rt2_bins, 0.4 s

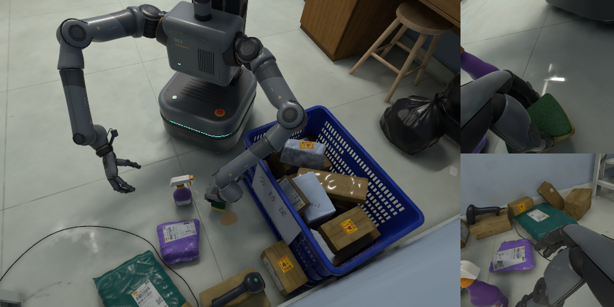R 584 -65 224, -24 68 -70, 96 27 -6, 84, tips 17 -4 124, 28 97 125, 6 97 125, -17 98 121. L 455 252 56, -11 17 -98, 7 99 16, 39, tips 17 -15 124, 26 -71 125, 6 -70 125, -14 -66 122. Camera 930 438 1186, -53 -17 -83, -38 93 5

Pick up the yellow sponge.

0 128 128 128 128 128 128 31 128 128 128 128 128 128 128 128 128 128 128 128 151 161 109 129 128 116 192 128 127 128 128 128 128 128 128 128 128 128 128
